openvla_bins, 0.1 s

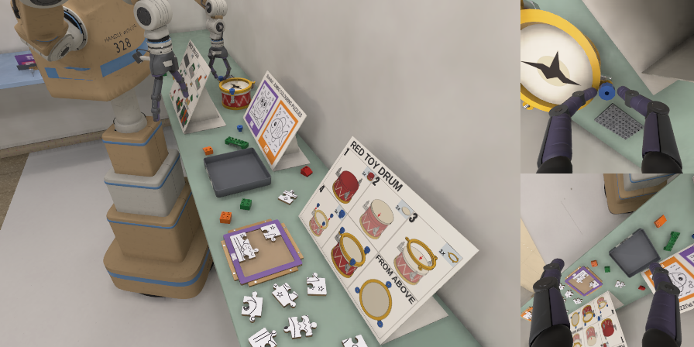R -248 -195 929, 2 78 62, 36 -59 72, 126, tips 0 -74 146, 0 74 147. L -195 -478 1629, 2 78 63, -95 -18 26, 30, tips 0 23 146, 0 -24 147. Base. Camera 765, -2 -78 -63

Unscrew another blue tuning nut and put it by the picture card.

128 128 128 128 128 128 255 128 128 128 128 128 128 128 128 128 129 162 155 66 128 128 128 128 128 128 128 128 128
